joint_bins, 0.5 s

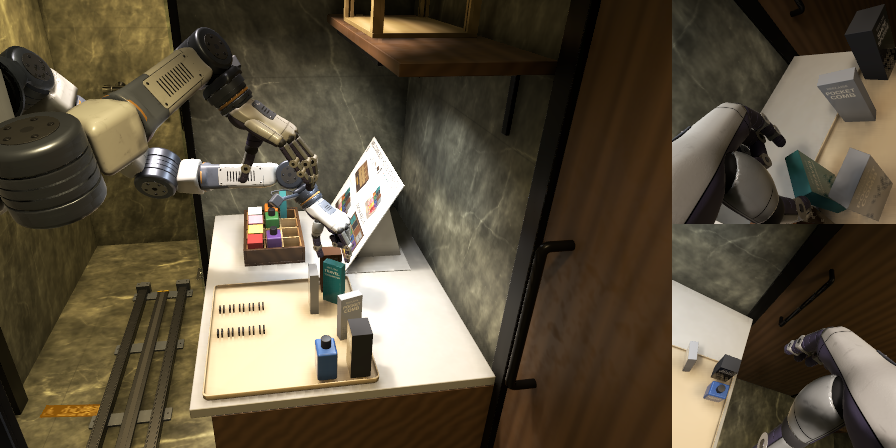R joints 91 4 -79 84 -126 93 -104, 587 91 446, 0 0 -100, 100 0 0, 96, tips 15 -12 123, 21 106 124, 4 106 125, -13 107 122, -28 104 102. L joints 31 29 -12 65 52 -55 -32, 668 347 141, 10 -4 -99, -91 40 -11, 39, tips 15 -10 124, 15 -84 125, 6 -44 74, -10 -41 66, -21 -39 60. Torso joints 907. Base. Camera 743 -685 772, -6 88 -47, 100 8 1

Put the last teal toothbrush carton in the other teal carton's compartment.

128 128 128 128 128 128 128 255 128 128 128 128 128 128 128 128 128 128 128 128 128 128 128 129 124 127 115 131 137 118 106 128 128 128 128 128 128 128 128 128 128 128 128 128 128 128 128 128 128 128
